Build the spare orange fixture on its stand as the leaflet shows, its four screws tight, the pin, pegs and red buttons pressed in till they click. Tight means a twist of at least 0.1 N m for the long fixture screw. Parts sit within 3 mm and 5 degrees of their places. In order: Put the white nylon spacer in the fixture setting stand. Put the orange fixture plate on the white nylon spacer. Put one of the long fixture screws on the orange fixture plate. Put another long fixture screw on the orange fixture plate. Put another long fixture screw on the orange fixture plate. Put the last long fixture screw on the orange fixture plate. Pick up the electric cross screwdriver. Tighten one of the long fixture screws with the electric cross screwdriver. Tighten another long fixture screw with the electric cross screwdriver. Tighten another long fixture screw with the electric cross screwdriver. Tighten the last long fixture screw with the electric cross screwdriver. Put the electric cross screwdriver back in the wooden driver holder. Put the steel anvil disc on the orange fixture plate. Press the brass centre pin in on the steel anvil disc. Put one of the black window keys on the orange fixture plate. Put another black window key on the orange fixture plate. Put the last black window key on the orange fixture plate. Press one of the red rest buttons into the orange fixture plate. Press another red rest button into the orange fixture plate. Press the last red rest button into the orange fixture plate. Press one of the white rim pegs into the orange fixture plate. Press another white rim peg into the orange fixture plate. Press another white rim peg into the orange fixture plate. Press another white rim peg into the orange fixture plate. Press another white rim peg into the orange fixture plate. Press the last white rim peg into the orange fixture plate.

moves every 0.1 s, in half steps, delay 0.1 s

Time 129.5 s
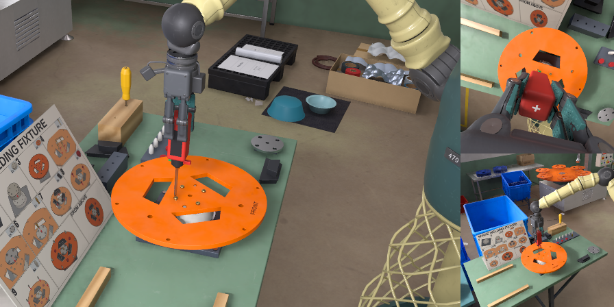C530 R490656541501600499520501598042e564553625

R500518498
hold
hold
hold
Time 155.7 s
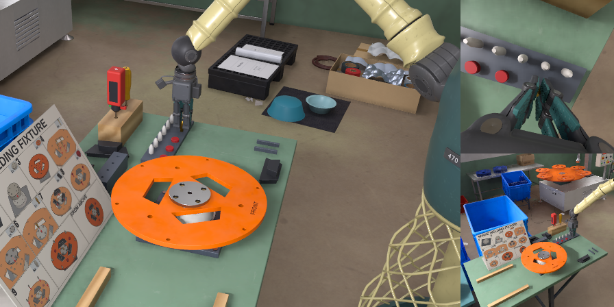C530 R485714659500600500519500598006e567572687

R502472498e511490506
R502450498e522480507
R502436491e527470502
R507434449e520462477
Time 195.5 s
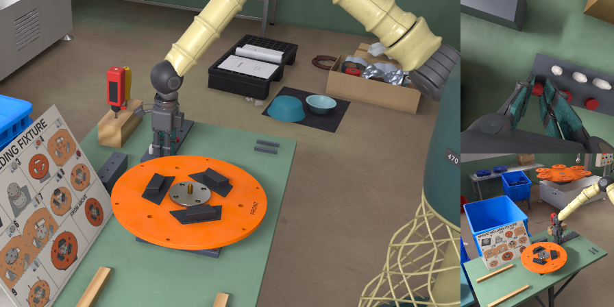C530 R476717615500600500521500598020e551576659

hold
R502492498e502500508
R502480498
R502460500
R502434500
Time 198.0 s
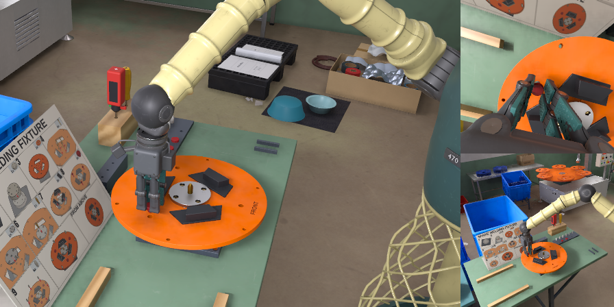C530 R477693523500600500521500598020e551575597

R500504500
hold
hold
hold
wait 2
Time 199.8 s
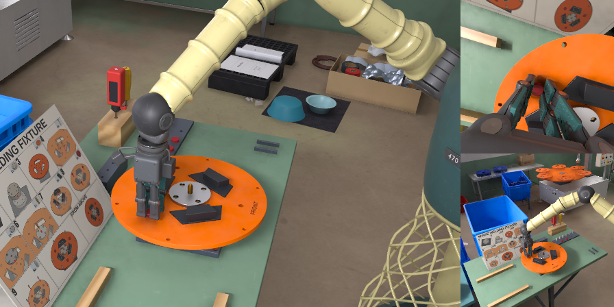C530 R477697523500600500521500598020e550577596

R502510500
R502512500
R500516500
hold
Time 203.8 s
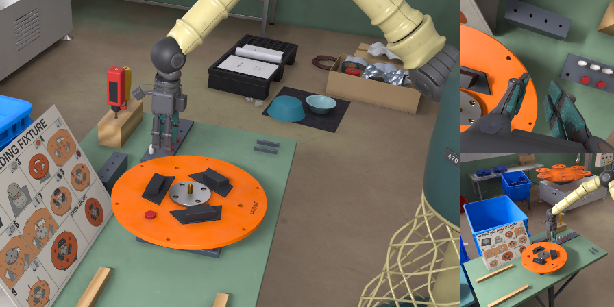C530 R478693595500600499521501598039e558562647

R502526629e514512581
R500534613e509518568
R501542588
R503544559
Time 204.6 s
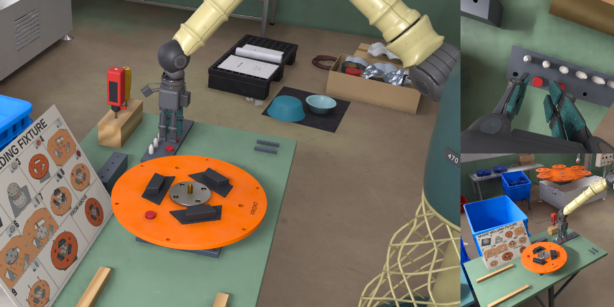C530 R479707628500600500521500598039e559570670

R500506500
hold
hold
R502498498
hold
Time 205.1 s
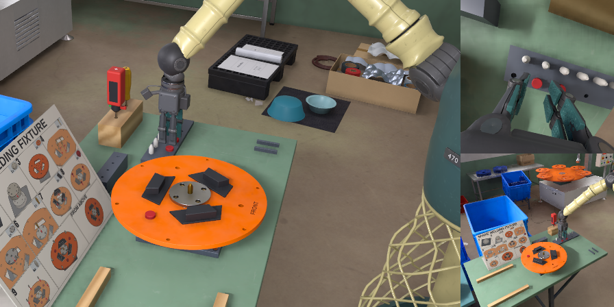C530 R479709629500600500521500598039e558571669

hold
hold
R500512498
R500526498e487518499
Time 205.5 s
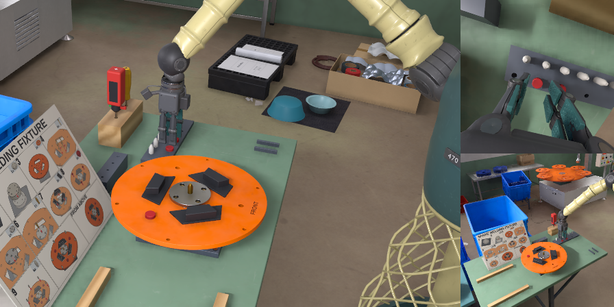C530 R479709628500600500521500598039e558570669

R500534498
R500530498
R502516498
hold
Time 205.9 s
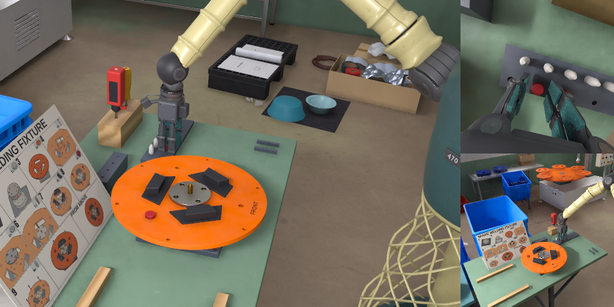C530 R478716628500600500521500598039e555574668

R502498500
hold
R500500500500500500462
hold
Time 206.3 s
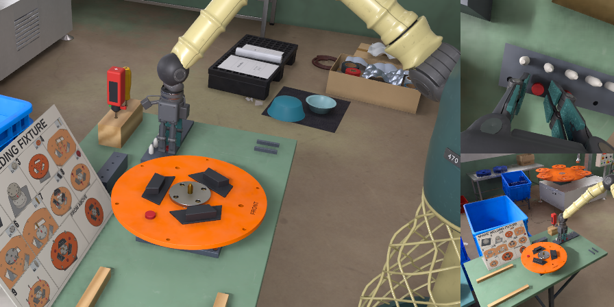C530 R478717628500600500521500598038e555574668

hold
R502498498
R502496498
R502486498
R502470498
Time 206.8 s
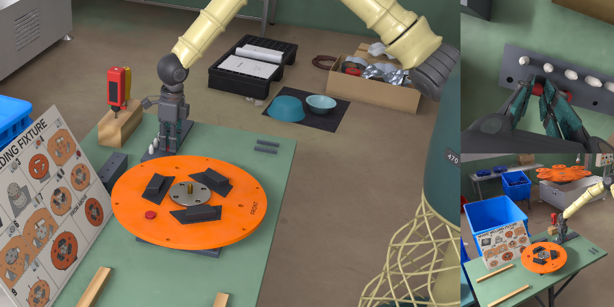C530 R478716628500600500521500598020e555574668

R502446498
R507428492e530466514
R528426453e531454491
R551436409e527444457
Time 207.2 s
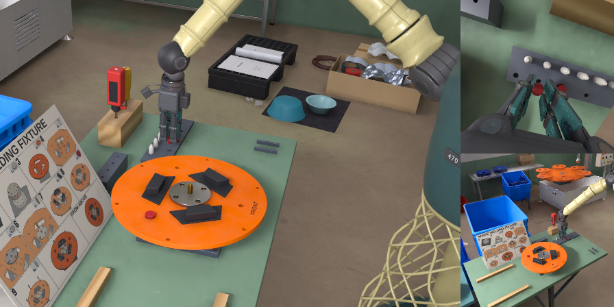C530 R479706627500600500521500598020e560569670

R564448383e524442433
R571460376e521450428
R573464375e519456428
R570468380e519460428
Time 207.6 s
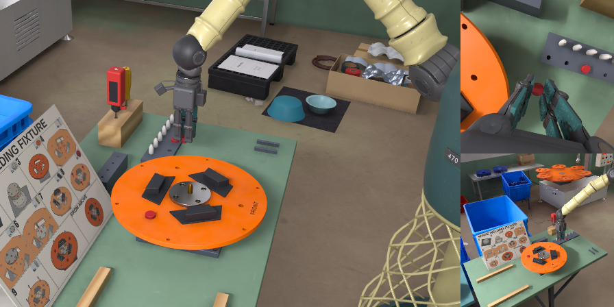C530 R492694604499600501521499598020e566556657

R570470380e520464426
R571470376e522466423
R571468376e522470423
R571468376e524472423
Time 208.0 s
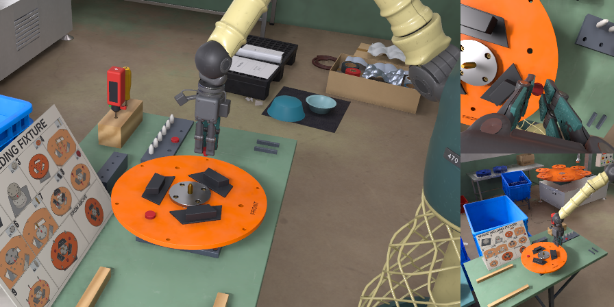C530 R507687578499600501521499598020e571547639

R566476381e524478425
R565484385e520486424
R556508402
R544530421
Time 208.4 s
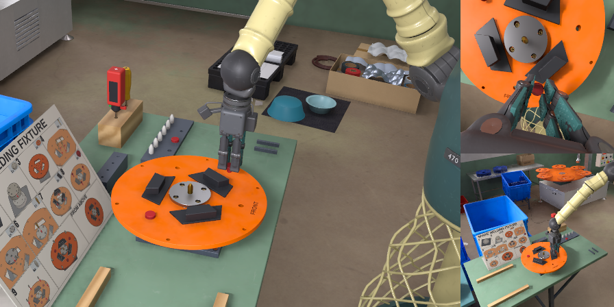C530 R520682555499600501521499598020e576542621

R528544449
R511546475
R505538493
R502526500
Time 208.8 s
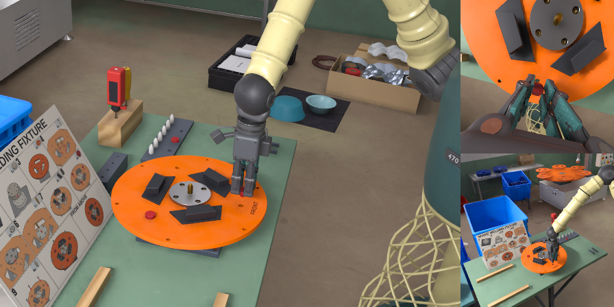C530 R529690540500600501521499598020e575544608

R500516500
hold
R500502500
hold
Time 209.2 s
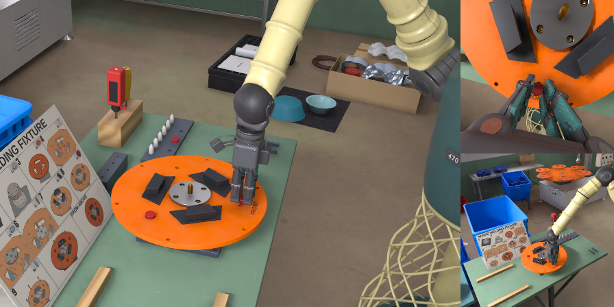C530 R529694540500600500521500598020e574546606

hold
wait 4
R500500500
R500504502e493506508
R498508502e491506506
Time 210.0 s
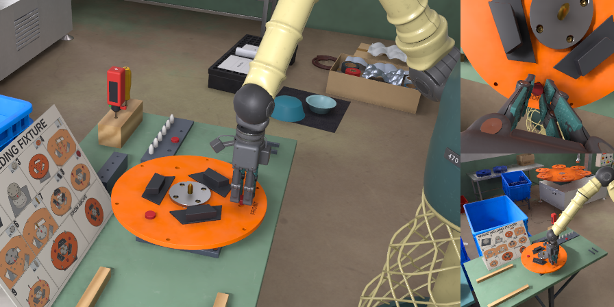C530 R529694540500600500521500598020e574546606

R498510502
R500510500
R502510500
R502510500
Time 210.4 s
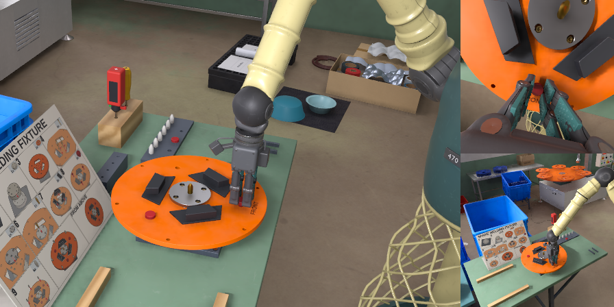C530 R528696540500600500521500598020e572547606

R500510500
R500510500
R502508500
R502512500
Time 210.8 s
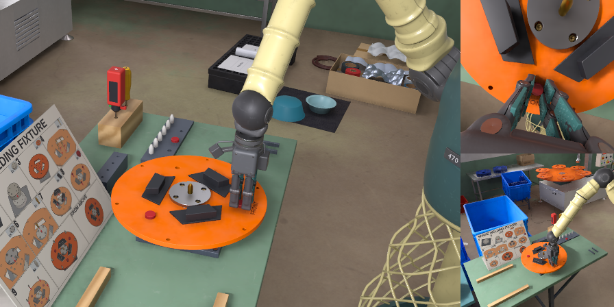C530 R528698540500600500521500598020e571548605

R502516500
R502516500
hold
hold
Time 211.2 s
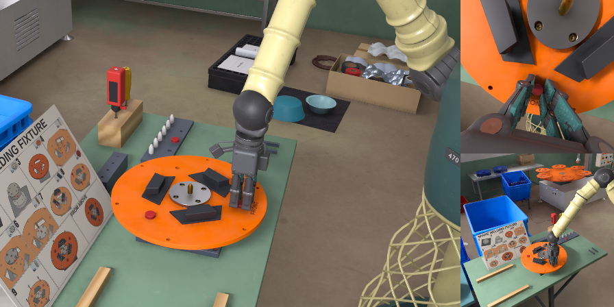C530 R528699540500600500521500598020e571548605

R502506500
R502498500
R502496500
hold
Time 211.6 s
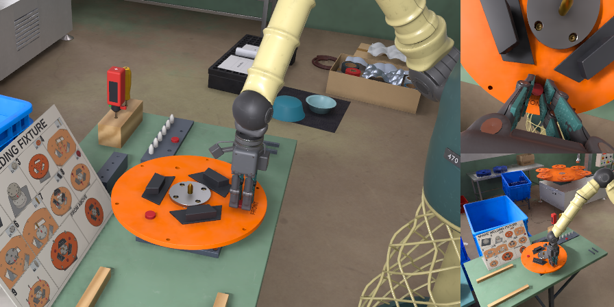C530 R528699540500600500521500598020e572548605

hold
R502498500500500500500
hold
hold
hold
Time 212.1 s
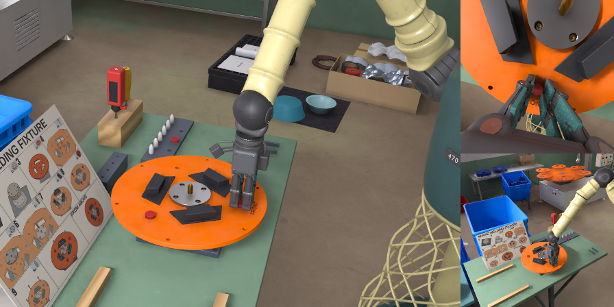C530 R528699540499600499521501598020e572548605

R500500500500500500500
hold
hold
hold
R502500500500500500518
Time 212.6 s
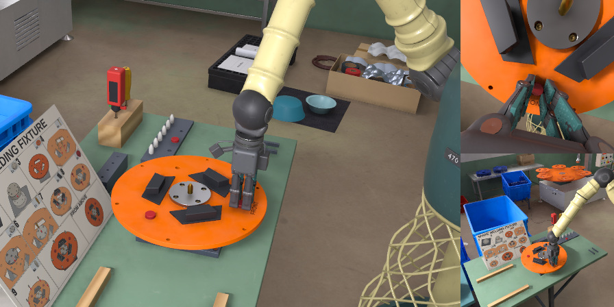C530 R528699540500600499521501598020e571548605

hold
hold
hold
R500496500
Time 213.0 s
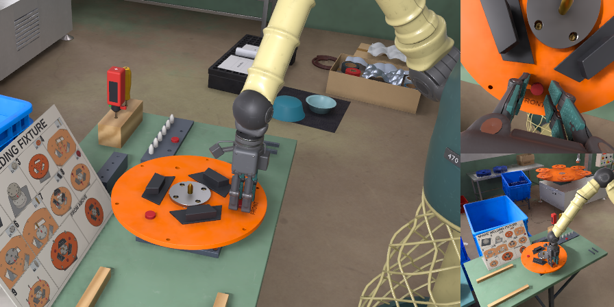C530 R529699540500600499521501598039e571548605

R500482500502500500500
R500464498
R502446498
R496440511
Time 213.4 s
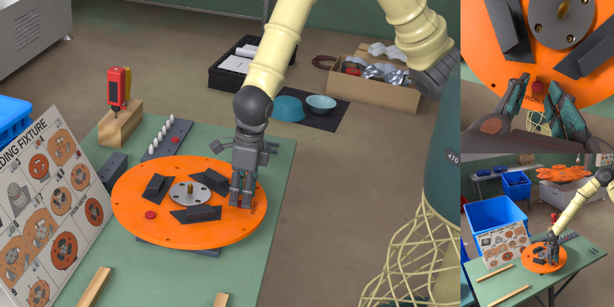C530 R528695540500600500521500598039e573546607

R478454550e508484562
R458476589e494496583
R447500612e486506587
R444512619e482514586
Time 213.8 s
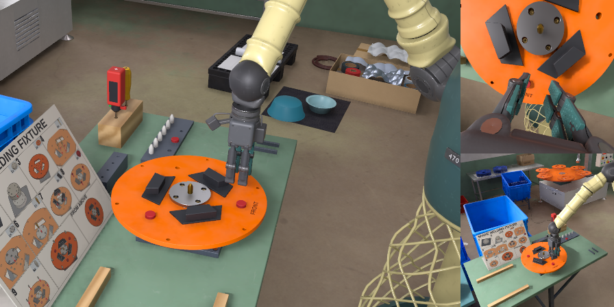C530 R525685547500600500521500598039e576543619

R444518619e480518584
R442522619e481522580
R442524619e484524577
R444522619e488526576
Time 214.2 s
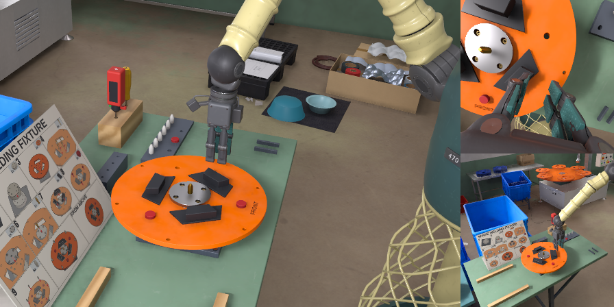C530 R511688577501600499521501598039e571546639

R444520619e490528576
R444520619e490530574
R444522619e489534572
R445524615e490536568
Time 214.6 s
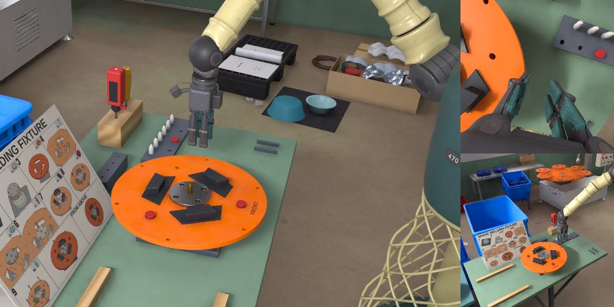C530 R499693603501600499521501598039e569553658

R447524612e491538563
R450524607e492538557
R457528592e490538547
R465530573e487534534
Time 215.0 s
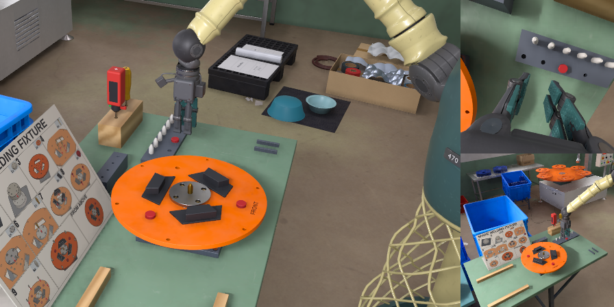C530 R488699628501600499521501598039e567562673

R476530550e488528519
R486530530e488522509
R493524514e488514503
R497516505e491508498
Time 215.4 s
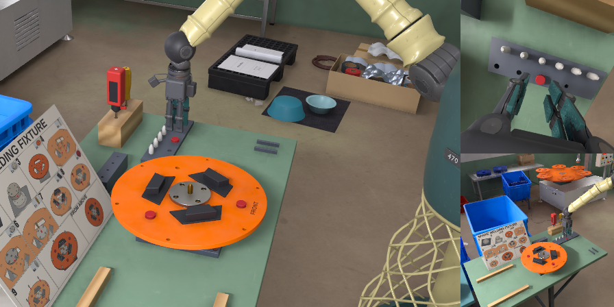C530 R482705640501600499521501598039e564569679

R500510500e495504497
R502504498e497502497
Re500500498
hold
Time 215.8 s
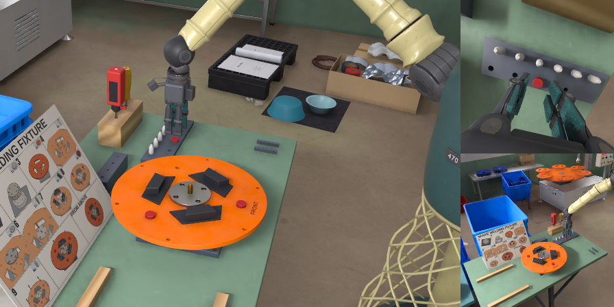C530 R481709642500600500521500598039e563570679

R500498500
hold
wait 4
R500514500
R500530500
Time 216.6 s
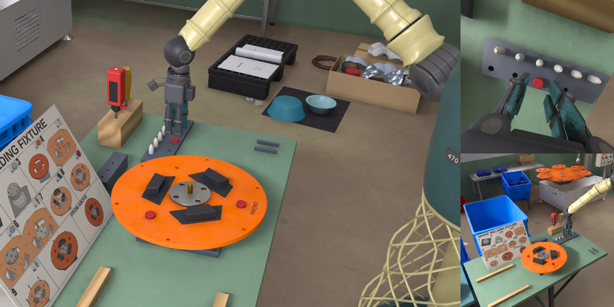C530 R481709642500600500521500598039e563571679

R500536500
R500532500
R502518500
hold
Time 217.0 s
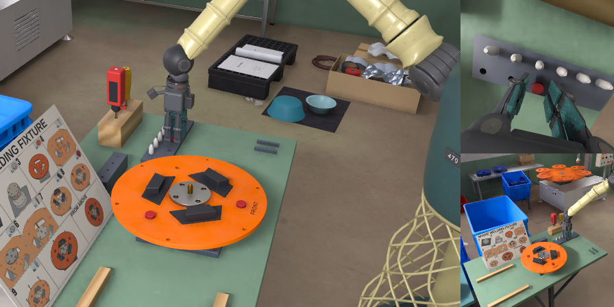C530 R481716642500600500521500598039e560574678

hold
hold
R500500498500500500462
hold
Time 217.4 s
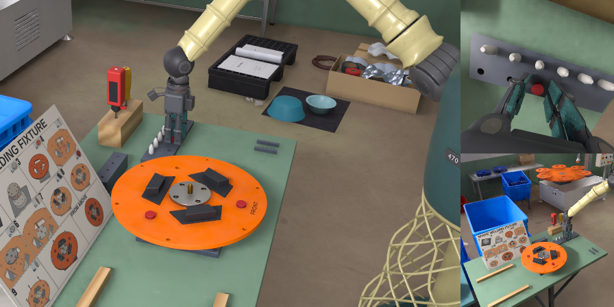C530 R481717642500600500521500598039e560574677

R502498500
hold
R502498500
R502486500e505494505
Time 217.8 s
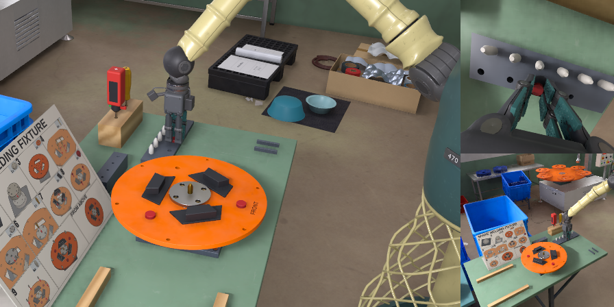C530 R481716642500600499521500598020e560574677

R502470498e512488508
R502450498e520478508
R502436489e525470503
R507436441502500500500e516462470
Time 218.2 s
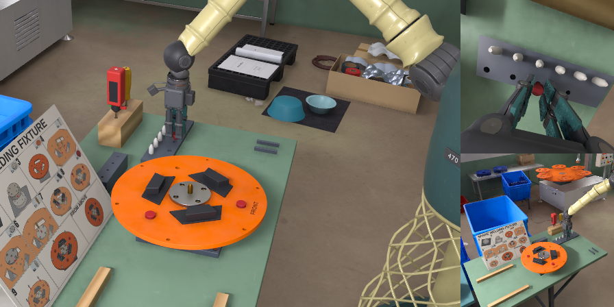C530 R481711642500600499521501598020e562571679

R514444388e500460434
R516452361e494460415
R517456355e491468414
R517460357e494474415
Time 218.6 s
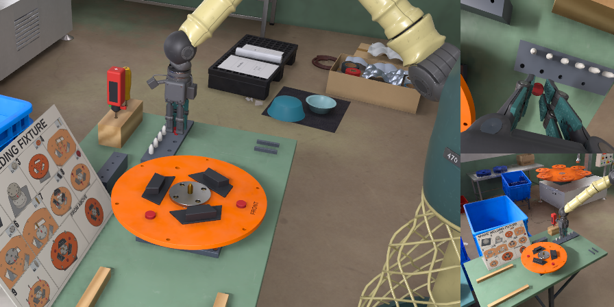C530 R483699626500600501521499598020e564562667

R515466366e494478417
R515474374e493484424
R513482384e493492430
R511498410
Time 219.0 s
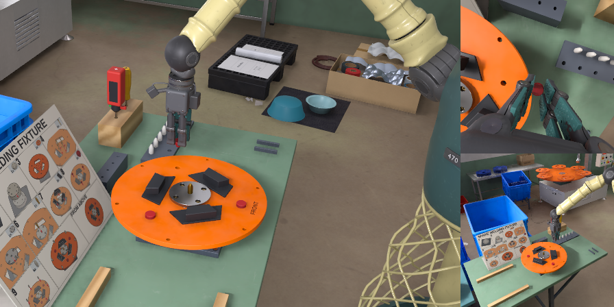C530 R486691595500600501521499598020e562557647

R506510435
R502518465
R501520485
R501512496
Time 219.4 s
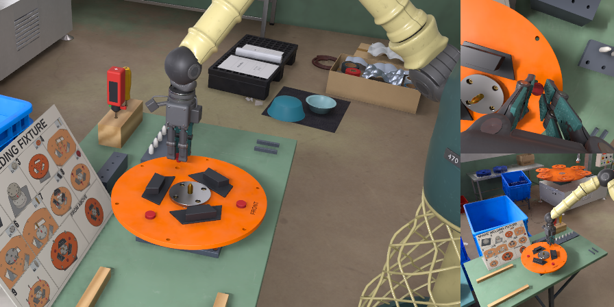C530 R488692577500600501521499598020e560558636

R502506500
hold
hold
hold
